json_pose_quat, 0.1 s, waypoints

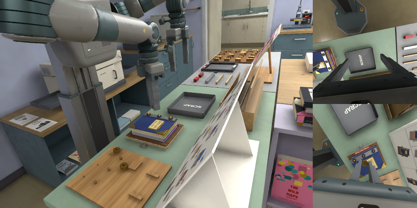R 489 -110 112, 0 -1 -100, 85 -53 0, 24. L 459 167 191, 0 1 -100, 0 100 1, 121. Camera 891 -651 431, -53 73 -42, 83 54 -11
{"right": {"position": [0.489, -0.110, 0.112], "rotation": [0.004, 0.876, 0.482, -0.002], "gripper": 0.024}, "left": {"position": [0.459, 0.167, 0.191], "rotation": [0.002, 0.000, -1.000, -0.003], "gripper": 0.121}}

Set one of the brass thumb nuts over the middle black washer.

{"right": {"position": [0.487, -0.096, 0.108], "rotation": [-0.003, 0.853, 0.522, -0.001], "gripper": 0.000}, "left": {"rotation": [0.003, -0.001, -1.000, -0.002]}}
